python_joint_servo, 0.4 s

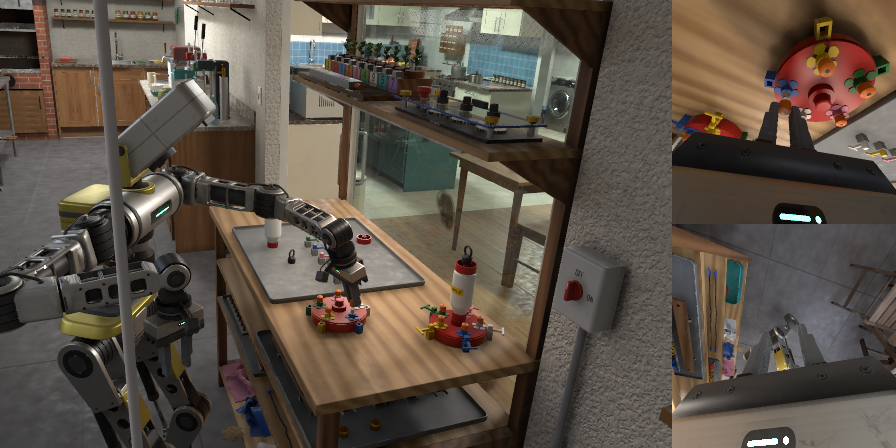R joints 102 93 -98 130 -88 93 -113, 297 -362 101, 0 0 -100, -50 -87 0, 37. L joints 88 -3 -87 42 -112 90 -92, 612 43 86, 23 21 -95, -69 73 0, 16. Torso joints 420. Base. Camera 736 -1314 796, -12 93 -35, 99 15 5
right.servo_j([1.778, 1.616, -1.708, 2.268, -1.533, 1.630, -1.965])
right.gripper.move(0.037)
left.servo_j([1.529, -0.051, -1.511, 0.730, -1.961, 1.567, -1.604])
left.gripper.move(0.016)
torso.move(0.420)
base.move(0.000, 0.000, 0.000)

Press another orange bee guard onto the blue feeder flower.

left.servo_j([1.519, -0.052, -1.516, 0.728, -1.964, 1.557, -1.602])
left.gripper.move(0.008)
